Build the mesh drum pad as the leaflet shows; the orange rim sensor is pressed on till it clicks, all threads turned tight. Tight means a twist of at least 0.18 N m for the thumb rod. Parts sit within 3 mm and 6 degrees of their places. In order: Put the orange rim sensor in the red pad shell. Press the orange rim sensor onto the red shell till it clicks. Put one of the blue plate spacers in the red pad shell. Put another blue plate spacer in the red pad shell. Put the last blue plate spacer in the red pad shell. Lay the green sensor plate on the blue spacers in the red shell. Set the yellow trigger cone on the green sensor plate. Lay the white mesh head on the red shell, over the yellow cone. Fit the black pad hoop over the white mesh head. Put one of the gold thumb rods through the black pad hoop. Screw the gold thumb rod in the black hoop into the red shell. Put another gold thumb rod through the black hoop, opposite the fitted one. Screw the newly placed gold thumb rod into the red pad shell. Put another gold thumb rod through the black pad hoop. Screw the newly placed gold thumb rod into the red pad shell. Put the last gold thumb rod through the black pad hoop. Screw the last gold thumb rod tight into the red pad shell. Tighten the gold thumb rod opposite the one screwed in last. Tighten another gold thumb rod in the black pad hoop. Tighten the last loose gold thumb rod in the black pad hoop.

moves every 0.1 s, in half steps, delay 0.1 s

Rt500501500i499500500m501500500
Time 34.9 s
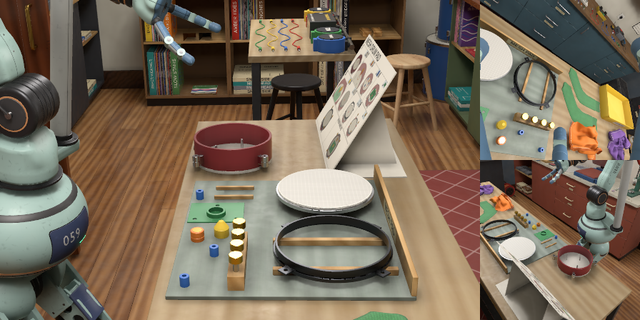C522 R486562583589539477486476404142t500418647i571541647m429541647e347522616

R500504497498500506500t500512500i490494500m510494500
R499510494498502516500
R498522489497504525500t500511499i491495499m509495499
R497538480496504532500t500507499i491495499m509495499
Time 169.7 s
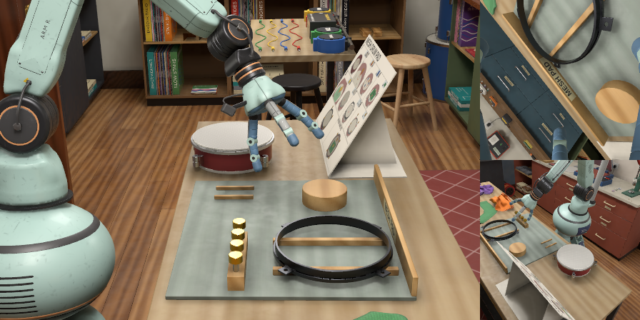C522 R525620571546578456498550587142t500417647i572541647m428541646e426523600

Rt500477483i521512484m479512484
Rt500484487i516509487m484509487
Rt500492492
hold
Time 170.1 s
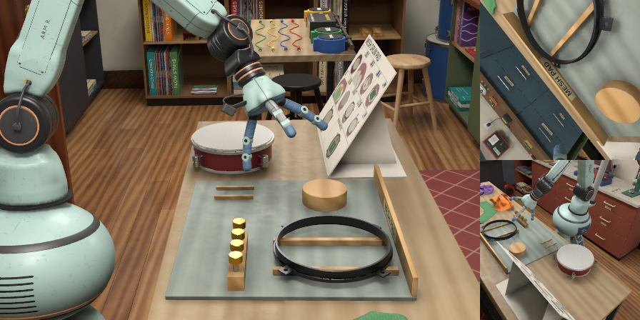C522 R525620571546578456498550587142t500394630i592553632m409553632e426523600

hold
R505502489506502505500t500503503i497498502m503498502
R513504475513502512500t500512511i489494508m511494508
R526508457520504517500t500512510
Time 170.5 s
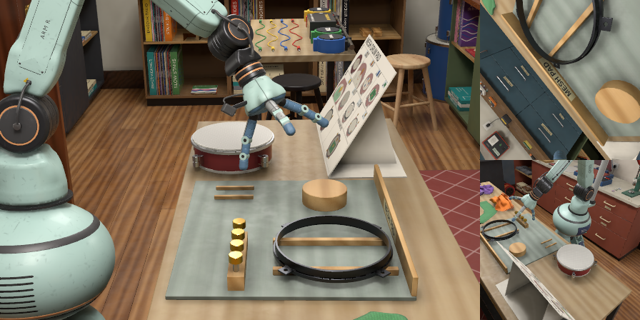C522 R525621570544579457498548588142t500392628i595554630m405555629e426523599

R535514442525506521500t500513510i490494507m510494508
R540520432526506522500i492495506m508495506
R542524429528504523500t500505504
R540528428525504523500t500502501i496498503m505497503
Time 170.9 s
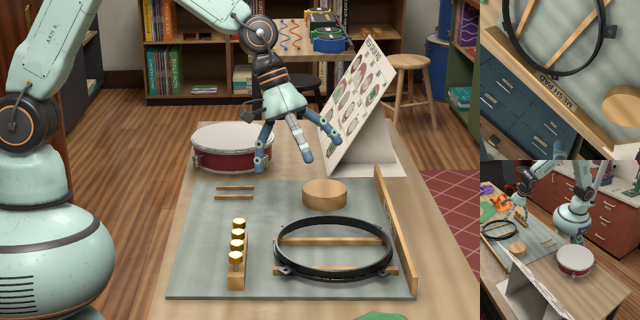C522 R532624559529591471495532595142t500406640i583548638m417548639e438528591

R540534428525504523500t500506503i491495505m510494505
R540542432525504523500t500503501i496498502m504498502
R535546439525504523500t500506502i491495504m508495504
R525546456520504517500t500498499i503502498m496503498
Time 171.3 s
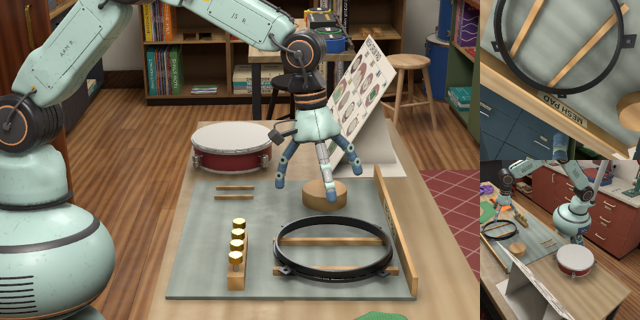C522 R540631545511599489494512599142t500411642i575543643m426543643e456541576

R515542473513504512500
R505524489508502506500
Ri503502499
hold
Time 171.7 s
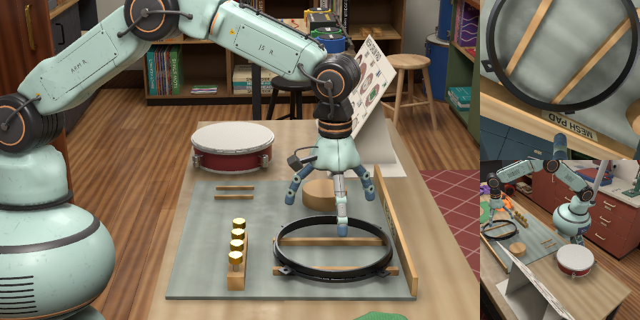C522 R544640539500600500496500600142t500410642i577545642m423545642e465553567

Rm499500500
R502502501
R500518503499500502500
R499538504
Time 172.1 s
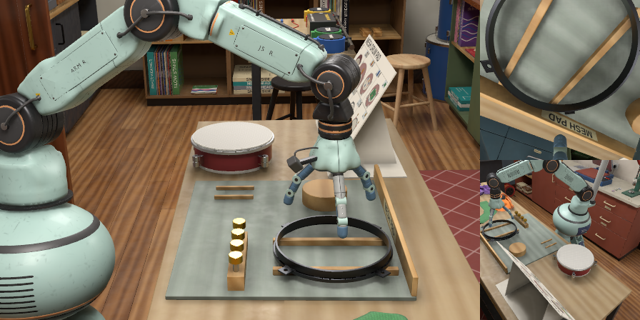C522 R544640539500600501496499600142t500409641i579546641m421546641e465553567

R501554506499500502500
R501564506
R499560504
R499548502
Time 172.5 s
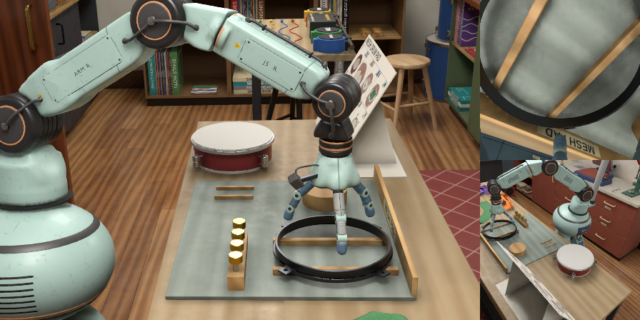C522 R544650540499600500496500600142t500409641i579546641m421546641e468557567

R500534500
R500524500
R499512502
hold
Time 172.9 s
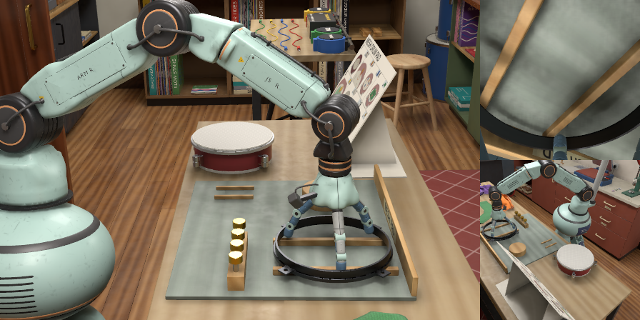C522 R544659540499600500496500600142t500409641i579546642m421546641e470561567

hold
hold
Rt500495496i504502496m496502496
Rt500490493i508505493m492505493
hold
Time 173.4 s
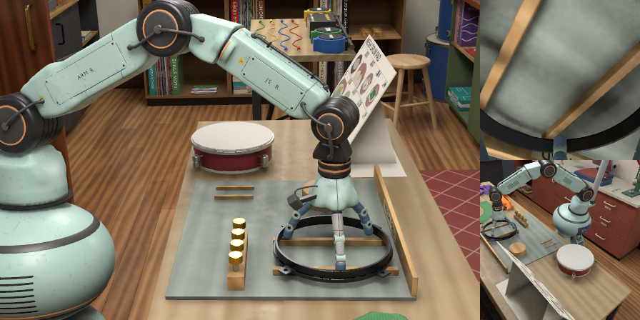C522 R544659540499600500496500600142t500409641i579546641m421546641e470560567

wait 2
Rt500497498i504502497m497502498
Rt500497497i505502496m496502497
Rt500496497i505503496
Ri506503496m495502496
Ri506504495m495503496
Rt500495497i507504495m494503495
Ri507504494
Ri508505494m493504495
Rt500494496
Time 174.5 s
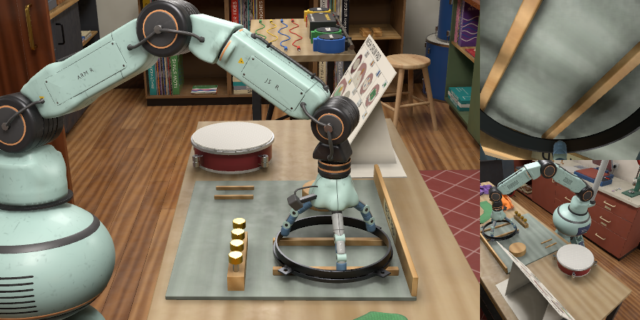C522 R544659540499600500496500600142t500401635i584548636m415549636e470561567

Ri509506493m492504494
hold
Rt500493495i510506492m491505493
hold
Rt500492495i511507491m490505492
hold
Ri512507490m489506492
R500494500t500491494i513508489m489506491
R500488500
R501476498t500491493i514508488m488507490
R500466500t500490493i514509488
R500454500i515509487m487507489
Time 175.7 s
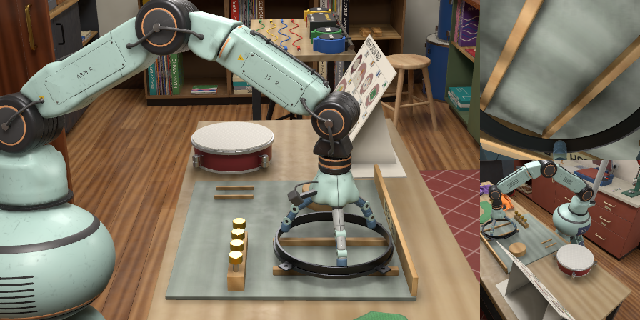C522 R544656540499600500496500600142t500401635i584548636m416549636e470560567

R500446500t500490493
R500450500t500489492i516510486m486508488
R500460500
R500476500i516510485m485508487
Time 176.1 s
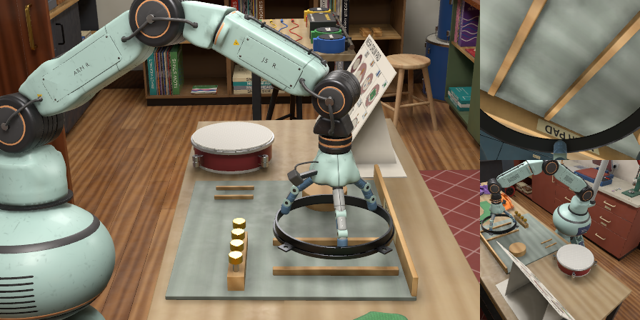C522 R544646540499600500496500600142t500402635i584548636m416549636e467556568

Rt500488491i517511484
R500498500m484508486
Ri518511483
R500496503500502500500t500487490m483509485
R496490512500510500500i519512482
R491484526500518500500i519512481m483509484
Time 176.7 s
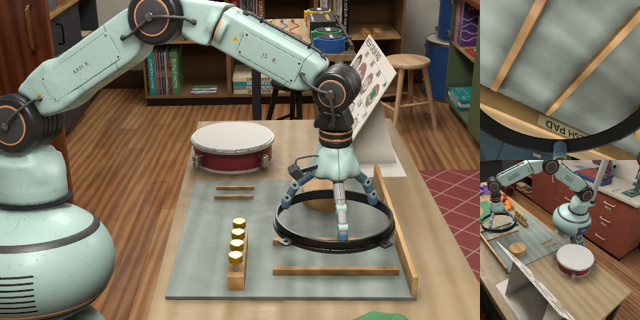C522 R544644540499600500497500600142t500402635i584549636m415549636e467555568

R481478553500526500500t500486489i520512480m482509483
R472474579500532500500i520513477
R467474592500534500500i521513475m481509483
R466478597500532500500i521513473m480509483
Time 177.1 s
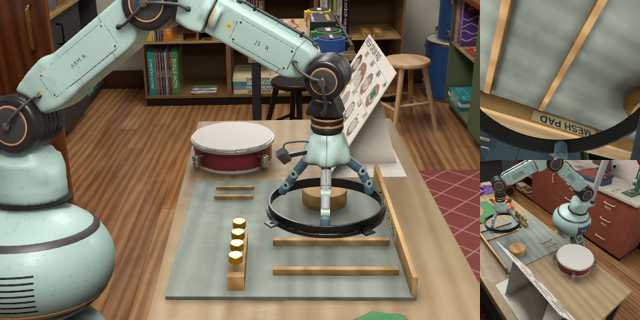C522 R540641551499600500515500599142t500402635i584548640m416550636e463548574

R465480598502530501500t500485490i521512473m480509482
R464480600502530501500t500485490i519510475m479509478
R465482598502530501500i516508477m479509476
R467484600502528501500t500486490i513507478m479509474
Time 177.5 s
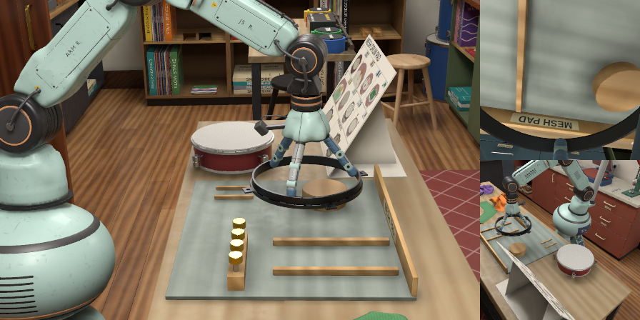C522 R532637572499600500539501592142t500403636i583549640m416549640e455539586

R467484600502526501500t500486491i514506478m480509474
R465484598500526500500t500487491i515506478m483508476
R464484600500528500500i515506477m487507478
R465486601502528501500i515506477m488507479
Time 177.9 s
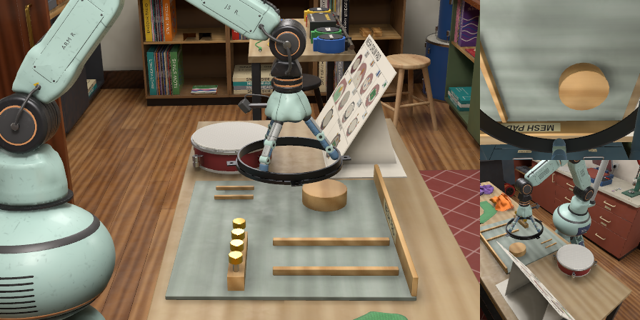C522 R524634593499600499557501582142t500402636i582549641m415548640e447534596

R466488597502526501500i515506477m488507479
R465488598502526501500t500488492i515506478m487507479
R465488601502526501500i515506478m487507479
R464490600502528501500i515507478m487507479
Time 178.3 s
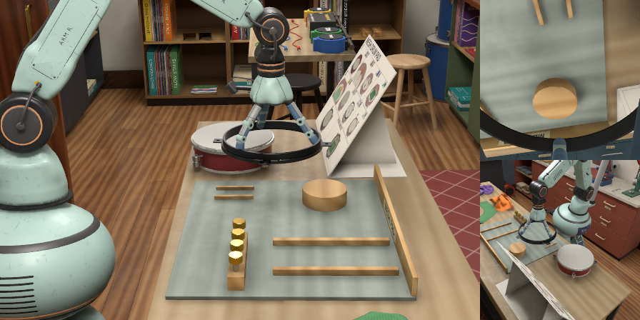C522 R516631614499600500573501568142t500401635i583548641m416548640e440531605

R464492600502528501500i514507478m487507479
R465492601500528500500i514507478m487507479
R465492601501528498500t500489491i514507478m487507478
R464494600503530500500i514507478m487507478
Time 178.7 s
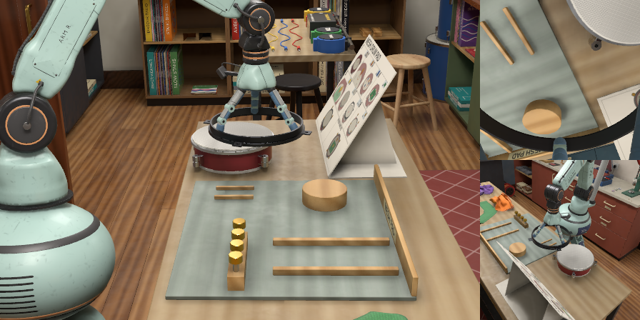C522 R508630636499600499586501551142t500401636i583548641m416548640e435531612

R464496600502530501500i514507478m486507478
R466500597502532501500i514507478m486506478
R469506594502534501500i514506478m486506478
R471510583502532501500t500488492i514506478m486506478
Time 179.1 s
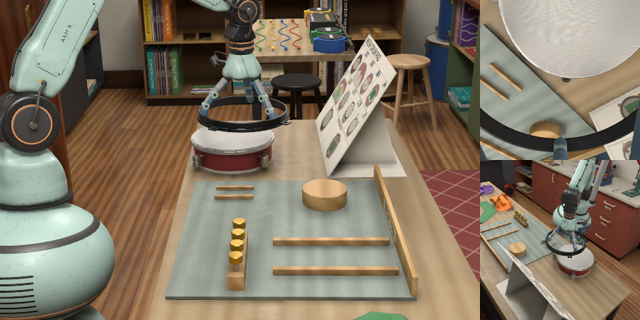C522 R500630657499600500596501529142t500402635i583548641m417549640e432532620

R479516559500528500500i514506478m486506478
R489516532501520498500i514506478m486506478
R496508512503510500500i514507478m486506478
Ri514507478m486506478
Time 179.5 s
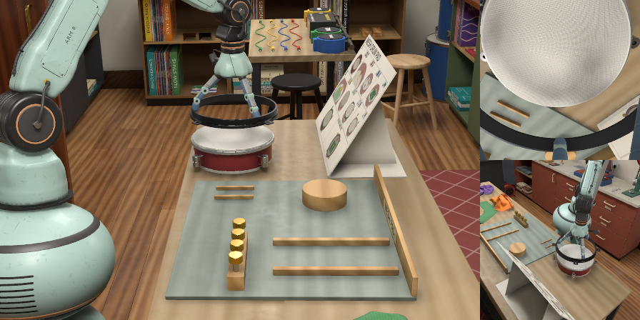C522 R496633671500600500600500508142t500402635i583548641m417548640e432535625

Ri514507478m486506478
Ri514507478m486506478
Ri514507478m486507478
Ri514507478m486507478
Ri514507478m486507478
Ri514507478m486507478
Ri514507478m486507478
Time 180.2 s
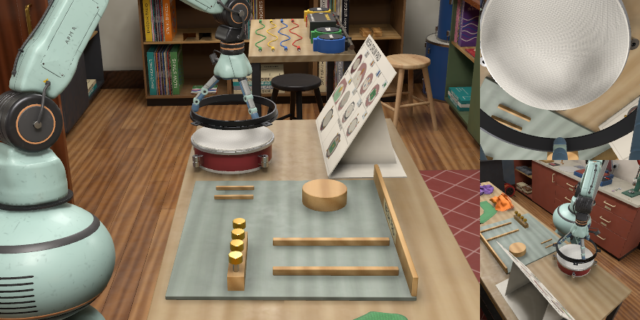C522 R495633671499600501600501507142t500402635i583548641m416548640e432535625

Ri514507478m486507478
Ri514507478m486507478
Ri514507478m486507478
Ri514507478m486507478
Ri514507478m486507478
Ri514507478m486507478
Ri514507478m486507478
Ri514507478m486507478
Ri514507478m487507478
Ri514507478m487507478
Ri514507478m486507478
Ri514507478m486507478
Ri514507478m486507478
Ri514507478m486507478
Ri514507478m486507478
Ri514507478m486507478
Ri514507478m486507478
R498502499i514507478m486507478
R494516498501500496500i514507478m486507478
R491532496500500493500i514507478m486507478
R488544493500500493500i514507478m486507478
R489548495500502493500i514507478m486507478
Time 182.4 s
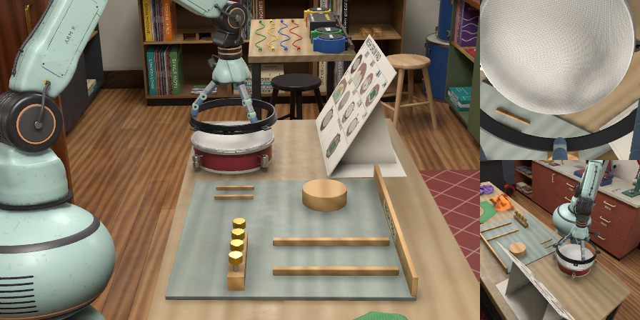C522 R494637671502600501600498507142t500402635i583548641m416548640e431535626

R492542497i514507478m486507478
R498530499500500497500i514507478m486507478
R502516501i514507478m486507478
R503508500i514507478m486507478
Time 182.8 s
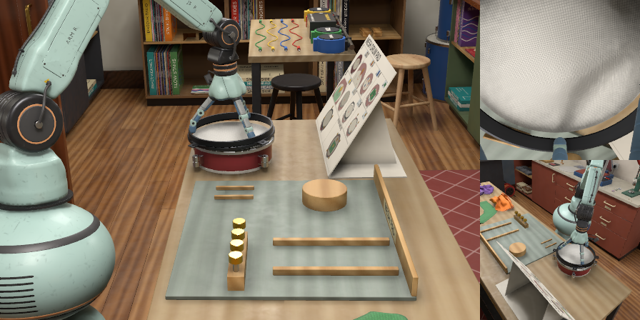C522 R493646670506600501600494506142t500402635i583548641m416548640e432536627

R504502501i514507478m486507478
Ri514507478m486507478
R503500500i514507478m486507478
Rt500488493i514507478m486507478
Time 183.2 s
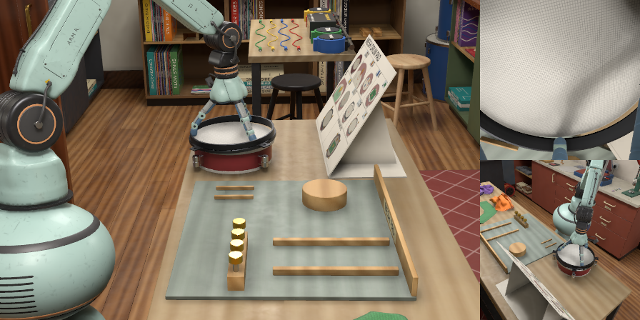C522 R494648670506600501600494506142t500402635i583548641m417548640e432537628

R501500498500500500500i514507478m486507478
Ri514508478m486507478
Ri514508478m486507478
Rt500489491i514508478m486507478
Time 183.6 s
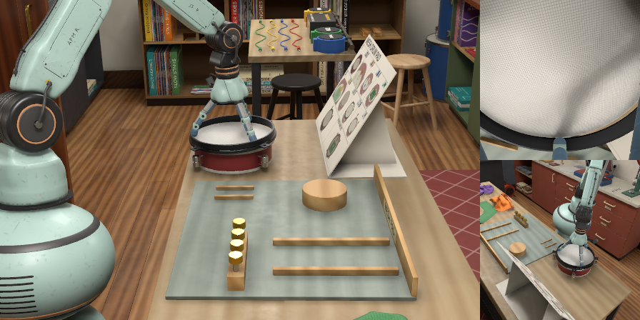C522 R494648670505600501600495506142t500401636i583547641m417548641e433537628

Rt500501502i504503491m496502491
R500500500t500511508i490495504m510495504
Rt500507504i486493507m514492507
Rt500512505i478488512m522488512
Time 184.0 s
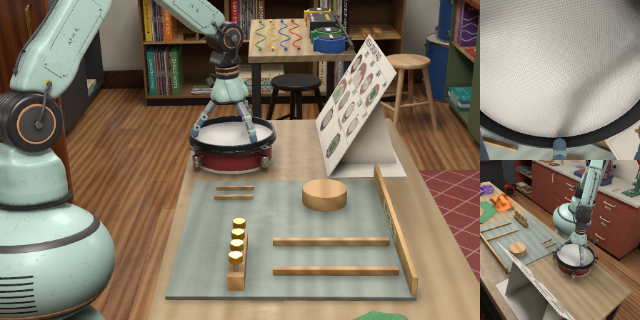C522 R494648670505600501600495506142t500404640i581546640m419546640e433537628

Rt500514505i476486510m525486510
Rt500514506i478487507m522487507
Rt500513505
Rt500511504i489494502m514492503
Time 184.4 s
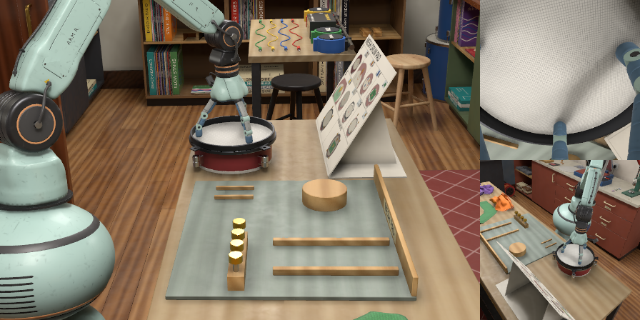C522 R494647670506600501600494506133t500414643i558534651m439535650e433537628

Rt500511504
Rt500511504i496498500m506496501
R500510500t500507503i503502499m500500501
Rt500505503i507504498m496502499
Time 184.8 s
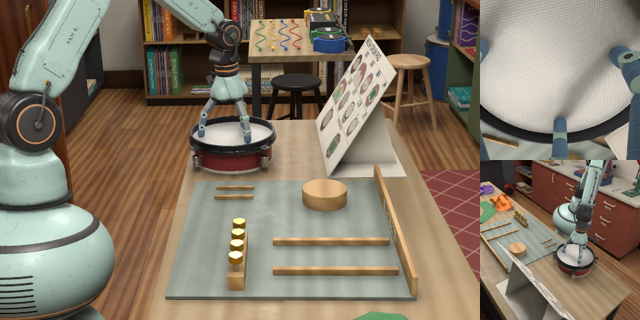C522 R494646670506600501600494506124t500419646i554532652m443533651e432537627

R502508501t500503502i509505498m494503498
Rt500502502i509505498m492504498
Rt500501501i507504498m493504498
Rt500501500i505503498m494503498
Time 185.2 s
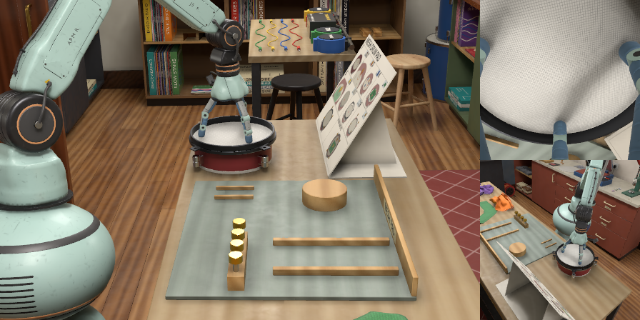C522 R494647670504600501600496506135t500419647i563537650m437537650e433537628

Rt500497499i507504497m493504497
Rt500502500i502501498m498501498
Rt500508500i499499498m501500498
Rt500507500
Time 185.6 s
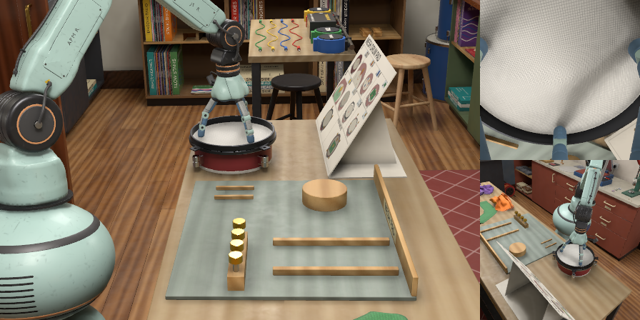C522 R494647670504600501600496506142t500418646i568540647m431539647e433537628

Rt500508501i497498500m503498500
Rt500505502i499499500m501499500
R502504501t500510503i493496502m507496502
Rt500515504i486492503m514492503
Rt500520504i481489503m519489503
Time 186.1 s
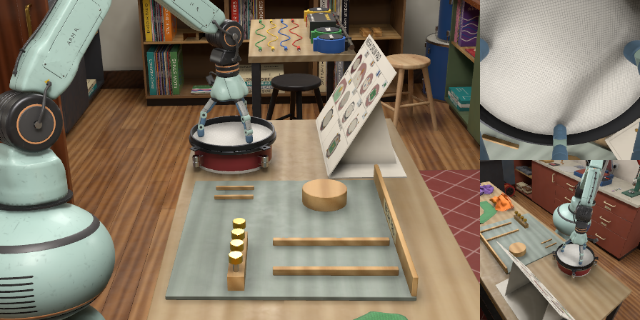C522 R494647670504600501600496506137t500419645i564537647m435537647e433537628

Rt500520504i484491502m516491502
Rt500503500i509505497m491505497
Rm484509496
Rm481511495
